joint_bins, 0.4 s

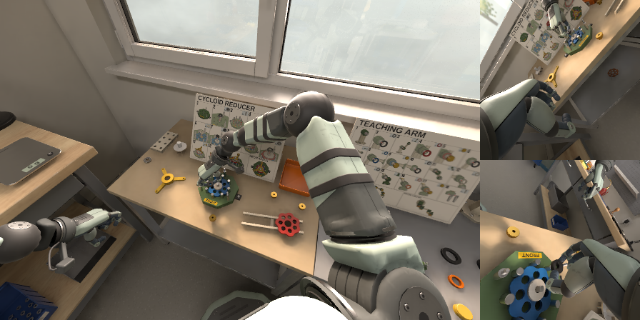R joints 116 14 17 82 -20 -35 -81, 536 -88 76, 1 1 -100, 4 100 1, 11, tips 15 23 91, 15 54 92, 6 37 52, -8 36 47. L joints 108 69 70 118 47 -2 -86, 461 230 121, -1 0 -100, -70 71 0, 18, tips 13 -18 91, 14 -61 92, 5 -36 62, -8 -34 55. Torso joints 646. Base. Head -24 47. Camera 127 -31 648, 62 -28 -74, -41 -91 0

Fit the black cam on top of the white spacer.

106 125 127 79 106 67 100 0 128 128 128 128 128 128 128 128 128 128 128 128 128 128 128 128 128 128 128 57 128 128 128 128 128 128 128 128 128 128 128 128 128 128 128 128 128 128
